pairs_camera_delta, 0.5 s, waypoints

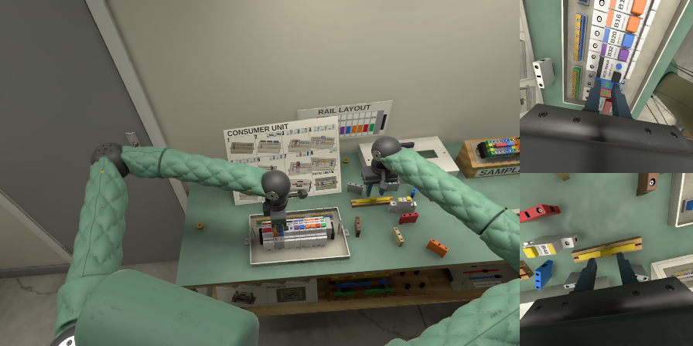R 416 69 1142, 10 68 73, -99 9 4, 37. L 64 175 1061, 9 67 73, 4 73 -68, 20. Camera 992, -10 -67 -73

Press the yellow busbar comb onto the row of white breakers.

R: position x=+2 y=+8 z=+7 rotation rx=-0.6 ry=-0.3 rz=+0.4 | L: position x=+0 y=+2 z=+2 rotation rx=-0.1 ry=+0.0 rz=-0.1
